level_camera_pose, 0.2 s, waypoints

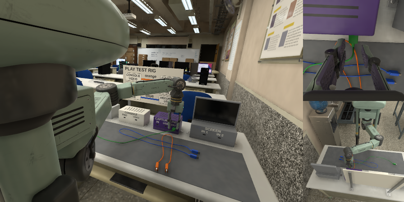R 148 361 741, 1 100 2, 94 0 -33, 32. Base. Camera 435, 1 28 96, 100 -5 0
R537590435501600502594500467032 B500500500

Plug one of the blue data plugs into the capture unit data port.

R539587432505600507590499456000
